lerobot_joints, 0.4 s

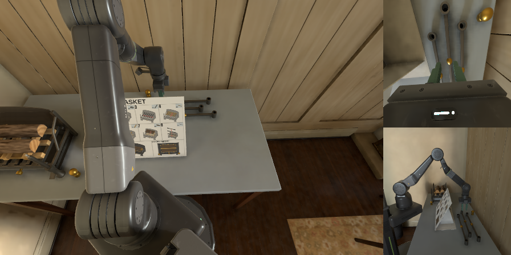R joints 48 57 74 1 49 -88, 397 -469 137, 1 1 -100, 64 -77 0, 28. Torso joints 521. Base. Camera -125 -59 809, 34 -43 -83, -78 -62 0
{"j1.pos": 48.0, "j2.pos": 57.1, "j3.pos": 73.8, "j4.pos": 0.8, "j5.pos": 49.2, "j6.pos": -88.1, "grip.pos": 26, "t1.pos": 520.5, "forward.pos": 0.0, "left.pos": 0.0, "turn_left.pos": 0.0}

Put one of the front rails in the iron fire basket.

{"j1.pos": 49.2, "j2.pos": 58.0, "j3.pos": 73.6, "j4.pos": 0.1, "j5.pos": 48.2, "j6.pos": -88.9, "grip.pos": 26, "t1.pos": 520.5, "forward.pos": 0.0, "left.pos": 0.2, "turn_left.pos": 0.0}
